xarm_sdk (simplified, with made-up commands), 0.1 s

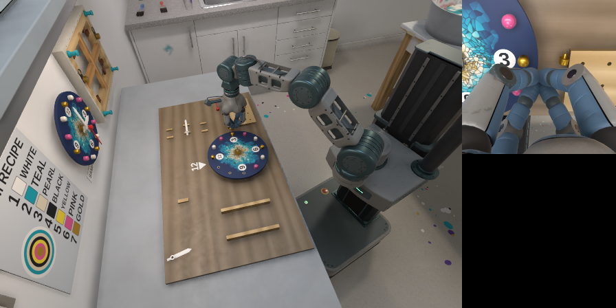R 428 -393 90, 0 0 -100, -89 -46 0, 3, tips 0 -11 159, 11 0 158, 0 11 159, -10 0 159. Base. Camera 786 300 839, -27 -57 -77, -87 50 -6
arm.set_servo_cartesian([427.5, -392.6, 89.9, 180.0, 0.3, -62.7])
arm.set_gripper_position(17)
arm.move_thumb(0.0, -11.0, 158.5)
arm.move_index(10.7, 0.0, 158.3)
arm.move_middle(0.0, 11.2, 158.7)
arm.move_ring(-10.1, 0.0, 158.6)
base.move(0.0, 0.0, 0.0)

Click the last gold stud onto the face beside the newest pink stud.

arm.set_servo_cartesian([417.4, -425.1, 84.8, 179.9, 0.0, -62.7])
arm.set_gripper_position(0)
arm.move_thumb(0.0, -6.0, 155.6)
arm.move_index(3.2, 0.0, 154.5)
arm.move_middle(0.0, 4.2, 154.7)
arm.move_ring(-2.9, 0.0, 154.7)
